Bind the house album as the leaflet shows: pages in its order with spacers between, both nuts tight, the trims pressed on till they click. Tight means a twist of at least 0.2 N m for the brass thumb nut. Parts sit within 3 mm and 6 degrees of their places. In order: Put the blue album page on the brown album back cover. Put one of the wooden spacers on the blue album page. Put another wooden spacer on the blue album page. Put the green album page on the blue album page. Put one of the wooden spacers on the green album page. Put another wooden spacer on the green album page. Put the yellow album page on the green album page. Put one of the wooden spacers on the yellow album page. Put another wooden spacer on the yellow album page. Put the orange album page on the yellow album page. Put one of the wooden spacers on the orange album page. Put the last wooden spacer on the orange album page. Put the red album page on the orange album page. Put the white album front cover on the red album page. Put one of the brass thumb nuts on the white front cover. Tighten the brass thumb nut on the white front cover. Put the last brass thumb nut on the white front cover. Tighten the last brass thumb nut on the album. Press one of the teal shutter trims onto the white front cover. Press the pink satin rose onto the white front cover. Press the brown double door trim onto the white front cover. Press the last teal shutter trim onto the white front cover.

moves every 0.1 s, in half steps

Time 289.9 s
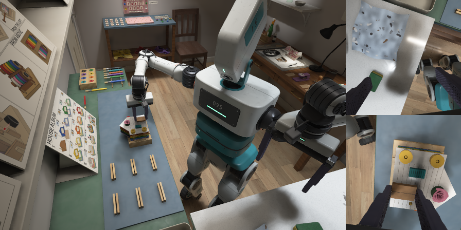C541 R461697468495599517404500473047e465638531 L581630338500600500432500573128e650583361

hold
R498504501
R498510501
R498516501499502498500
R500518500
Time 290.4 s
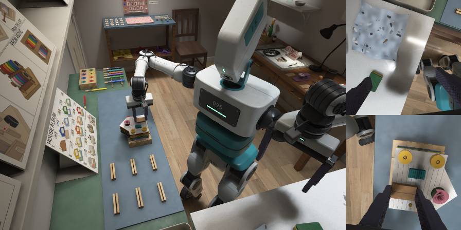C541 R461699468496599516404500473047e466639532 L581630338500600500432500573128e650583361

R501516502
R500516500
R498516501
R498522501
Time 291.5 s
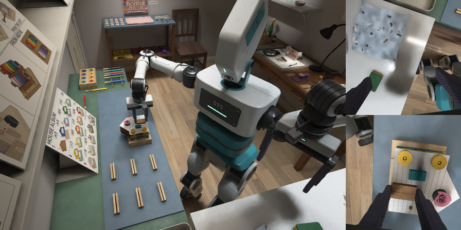C541 R461701468496599516404500473047e466639532 L582630338499600500432500573128e650583361

R498516501
R500510500
R500506500
R500500500
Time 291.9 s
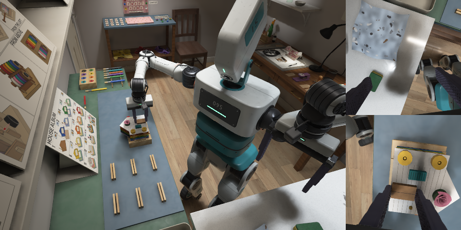C541 R461701468496599516404500473047e466639532 L581630338500600500432500573128e650583361

R500498500
R500496500
hold
hold
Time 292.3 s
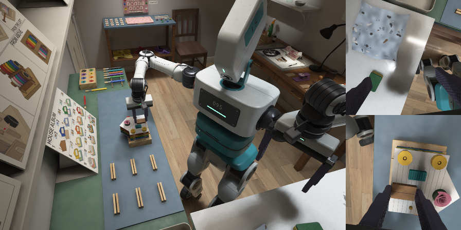C541 R461701468496599516404501473047e466639532 L581630338500600500432500573128e650583361

R500498500498500501514
hold
hold
hold
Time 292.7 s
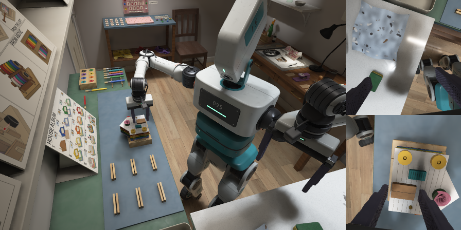C541 R461700468496599516404500473061e466639532 L581630338500600500432500573128e650583361

hold
R500496500
R500490500
R500484500
R500480500
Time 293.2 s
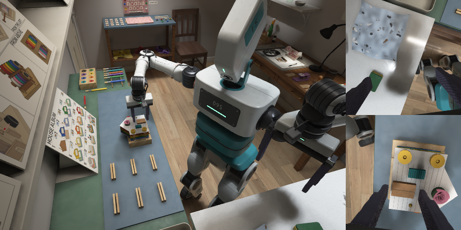C541 R461698468496599515404500473061e466639532 L581630338500600500432500573128e650583361

R500482500
R500488500
hold
hold
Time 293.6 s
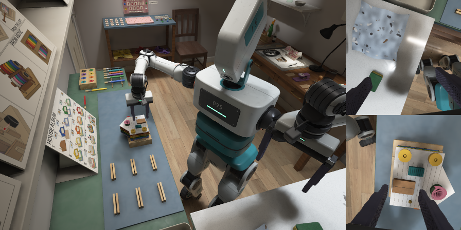C541 R461695468496599516404500473061e466638532 L581630338500600500432500573128e650583361

R500500500
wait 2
R498500496500498500500 L498500501 B500500498
R499500494 L496500500 B500500494
R499500492500498500500 L491500499500502500500 B500500489
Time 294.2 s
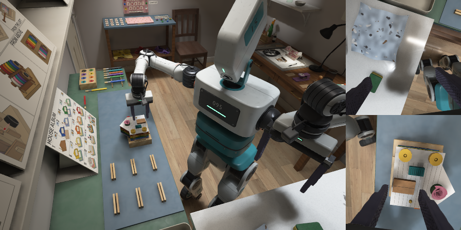C541 R461695468496599516404500473061e466638532 L579630338500600500433500574128e649582360

R498502490500498500500 L487500499500504500500 B500500486
R496502486500496500500 L487500499500504500500 B500500483
R496500480500494500500 L489500500 B500500481
R496500476500494500500 L492500501500502500500 B500500480
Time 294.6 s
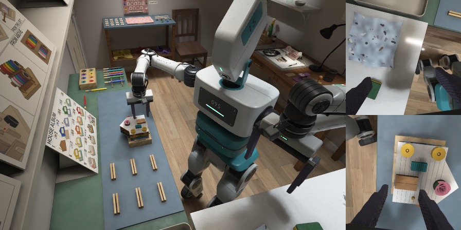C541 R461695471496599516403500475061e468639535 L571630338500600500439500579128e642581356

R495500474500494500500 L494500501 B500500480
R495500474500494500500 B500500481
R494500472500494500500 L502500499 B500500483
R494500472500492500500 L506500499 B500500486
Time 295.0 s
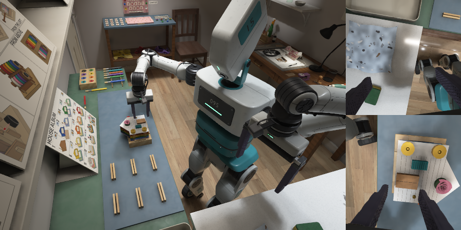C541 R461695472497599516403501476061e468639535 L564630339500600500444500583128e636581353

R496500476500494500500 L508500499500498500500 B500500490
R498500479500496500500 L510500498 B500500494
R497500484500496500500e489494485 L513500499500496500500
R496500486500496500500 L513500499
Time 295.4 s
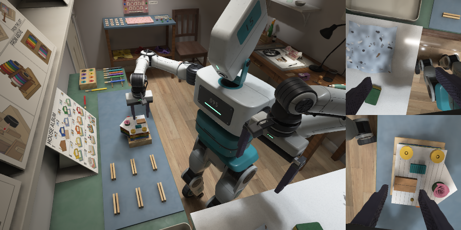C541 R461695469497599516403501474061e467639533 L565630339500600500443500582128e636582351

R497500488 L508500499500498500500
L504502500
R499500498 L503502501
L502500499
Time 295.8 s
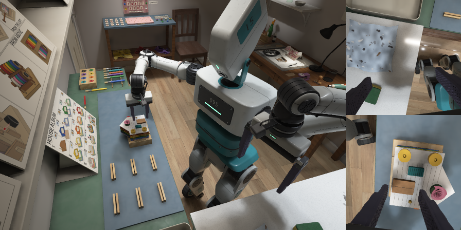C541 R461696468496599516404501473061e466639531 L566630339500600500443500582128e637582351

hold
R500500500500498500500
hold
hold
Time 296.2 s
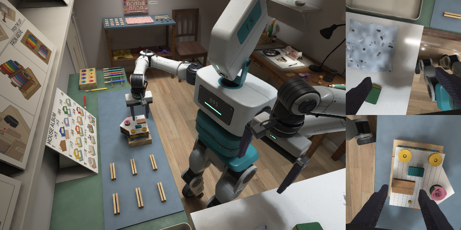C541 R461695468496599516404501473061e466639531 L566630339500600500443500582128e637582351

R494492507500500500485
R487484516500498500500
R472484536497496499500
R455490557495494498500
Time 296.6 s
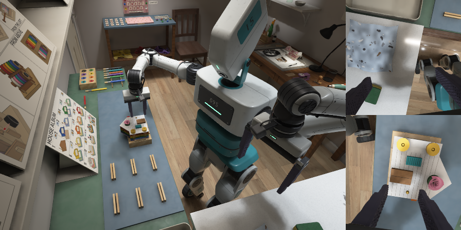C541 R456693474497599515405501470049e469638535 L566630338500600500443500582128e637582351

R443506570495494498500
R439520576496492500500
R441528580496492500500
R444530583496492500500
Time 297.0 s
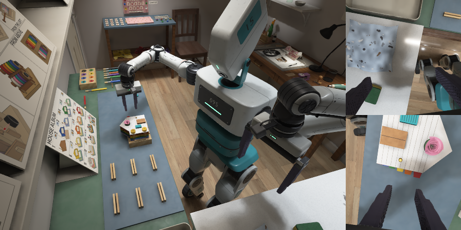C541 R443697491497599510406501465046e480638548 L566630339500600500443500582128e637582351

R450532587497492499500
R458530590497492499500
R469530594496492500500
R477528597496492500500
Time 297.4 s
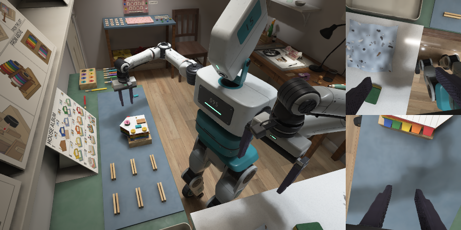C541 R434704511498600507409501459046e490637556 L566630339500600500443500582128e637582351

R484528599496492500500e545498529
R491528600496492500500
R500526600496494500500
R509524601497494499500
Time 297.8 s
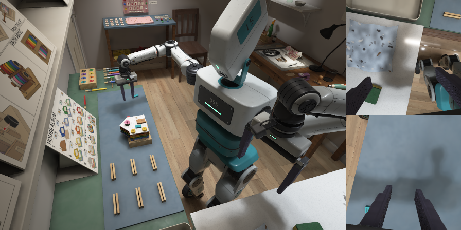C541 R433710534499600503411500454046e501635561 L566630339500600500443500582128e637582351

R515522600497494499500
R520522598497494499500
R525520589497496499500e540498513
R527520573499496498500e533504510
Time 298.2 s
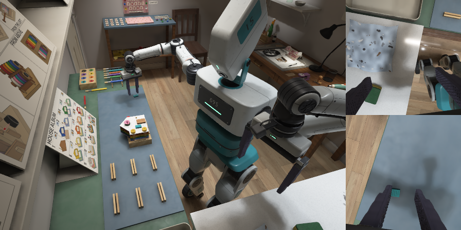C541 R438715554500600500413500451046e510634565 L566630339500600500443500582128e637582351

R518518547500498500500
R508514523
R504506509
hold
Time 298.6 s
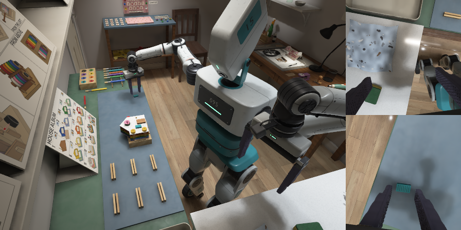C541 R440717559500600500413500450046e513634566 L566630339500600500443500582128e637582351

hold
hold
R500506500
R499514498
R499524498
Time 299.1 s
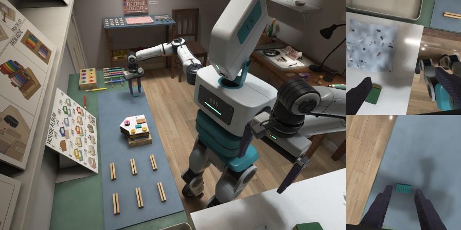C541 R440719559500600500413500450046e513634565 L566630339500600500443500582128e637582351

R500530500
R500526500
R499518498
hold
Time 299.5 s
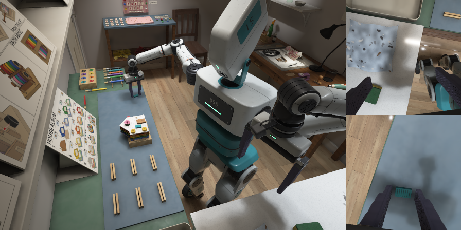C541 R440724559500600500413500450046e511635565 L566630339500600500443500582128e637582351

R500502500
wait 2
R500500500500500500460
R500500500500500500460
R500500500500500500460
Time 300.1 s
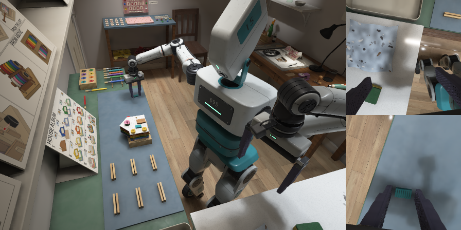C541 R440725559500600500413500450036e511635565 L566630339500600500443500582128e637582351

R500500500500500500464
hold
hold
R498496496
R497488493
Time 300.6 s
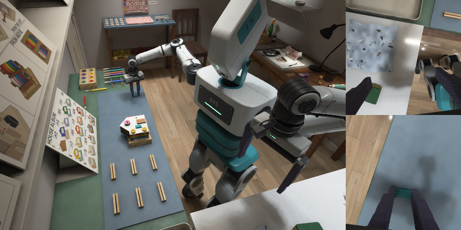C541 R440724558500600500413500450031e511635565 L566630339500600500443500582128e637582351

R492480477
R484474452500502500500
R479474431500504500500
R479474415499506498500
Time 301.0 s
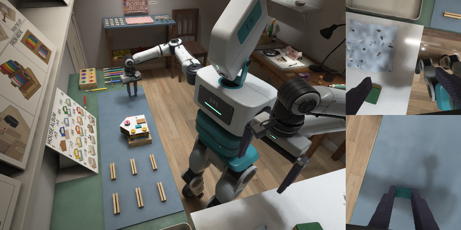C541 R436718547500600500412500452031e508634564 L566630339500600500443500582128e637582351

R482474408499506498500e465514489
R488472405500506500500e466512486
R493470403498506501500e465502485
R502468403500506500500e465504485
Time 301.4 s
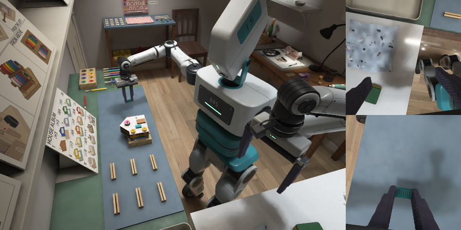C541 R434712525500600501410500457031e500636561 L566630339500600500443500582128e637582351

R507466405500508500500
R512466408497508499500
R521466408497508499500
R527464410500508500500
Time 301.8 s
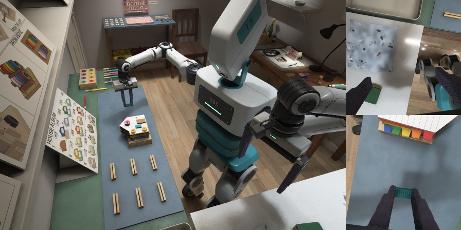C541 R437704505500600500407500462031e493637557 L566630339500600500443500582128e637582351

R532464412500508500500
R537464414499508498500
R542468416499508498500
R548476419497508499500
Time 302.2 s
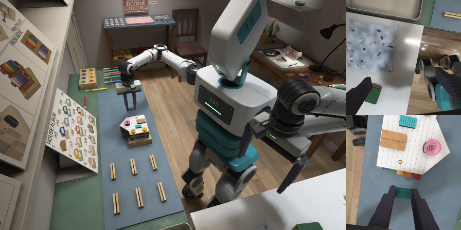C541 R446697486500600501405500468031e484638551 L566630339500600500443500582128e637582351

R544488431497508499500
R538502447499506498500
R526512465
R511512484
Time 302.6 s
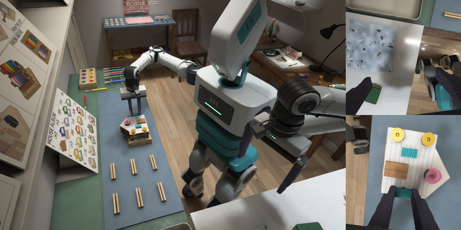C541 R453697475500600500404500472031e478638546 L566630339500600500443500582128e637582351

R503506497
hold
R500502500500502500500
hold
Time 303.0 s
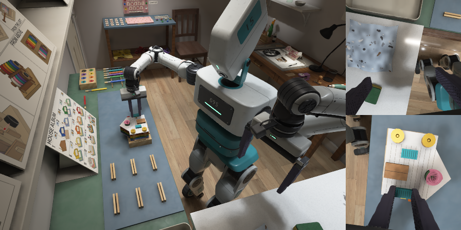C541 R453698475500600500404500472031e478639546 L566630339500600500443500582128e637582351

R500500500
R500502500
R498506501
R498512501
R498516501
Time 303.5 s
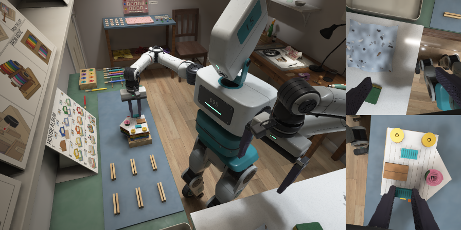C541 R453699475501600500404501472031e478639546 L566630339500600500443500582128e637582351

R498518501
R500516500
R500514500
R500518500
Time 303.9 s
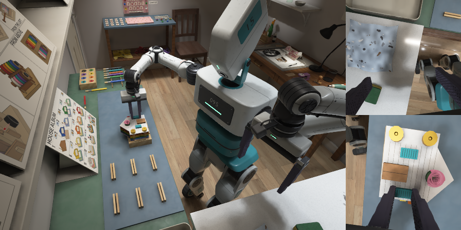C541 R453701475500600500404500473031e478639546 L566630339500600500443500582128e637582351

R500522500500500500500
R500524500
hold
hold
hold
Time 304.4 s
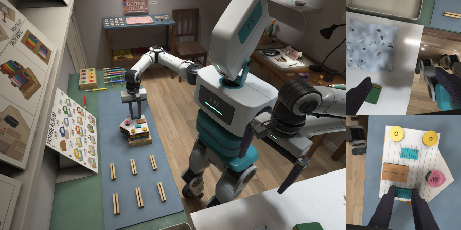C541 R453702475499600500404499473031e478639546 L567630339500600500443500582128e637582351

hold
R500522500
R500520500
R500516500
R500510500
R500506500
R500500500
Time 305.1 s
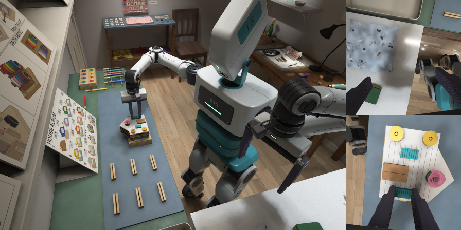C541 R453702475500600500404500473031e478639546 L566630339500600500443500582128e637582351

R500498500
R500496500
hold
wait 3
R500498500500500500519
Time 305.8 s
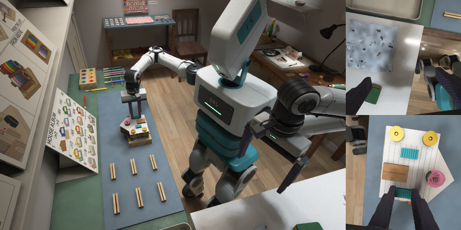C541 R453701475500600500404500472031e478639546 L566630339500600500443500582128e637582351

hold
hold
hold
hold
hold
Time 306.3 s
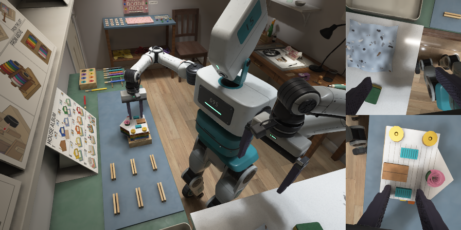C541 R453701475500600500404500473050e478639546 L566630339500600500443500582128e637582351

R500496500
R500488500
R503476503
R510464509
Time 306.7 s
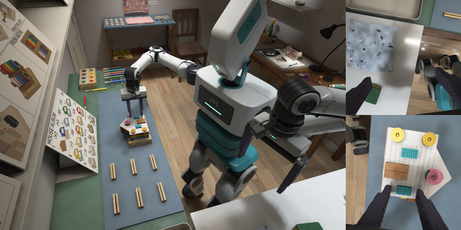C541 R454697476500600500404500473050e478639546 L566630339500600500443500582128e637582351

R519458520
R537460534
R548466547
R555470552
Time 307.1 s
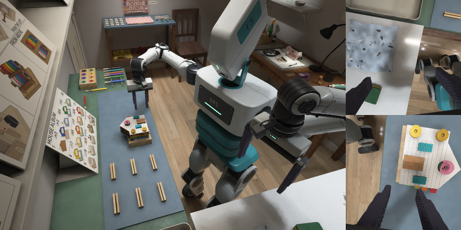C541 R462689484499600500404499473050e485637552 L566630339500600500443500582128e637582351

R558472553e562502543
R557474552e562510539
R547478543e552508530
R532486530e537504519
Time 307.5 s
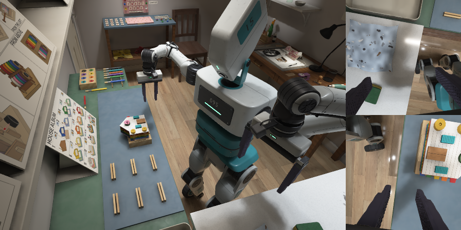C541 R472684494499600500404499473050e499638561 L566630339500600500443500582128e637583351

R518494516e519504509
R507498506
hold
R500500500
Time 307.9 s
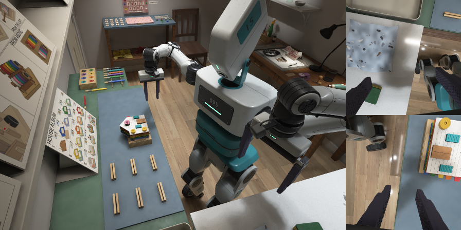C541 R475683496500600500404500472050e502638562 L566630339500600500443500582128e637582351

hold
hold
hold
hold
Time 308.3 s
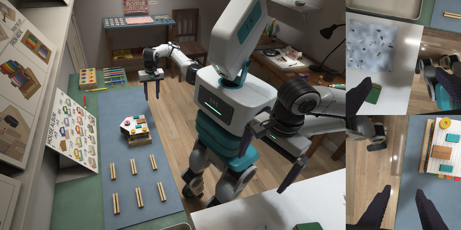C541 R475683496500600500404500473050e502638562 L566630339500600500443500582128e637582351

hold
hold
hold
hold
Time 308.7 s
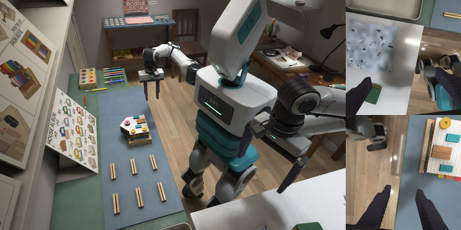C541 R475683496500600500404500473050e502638562 L566630339500600500443500582128e637582351

done
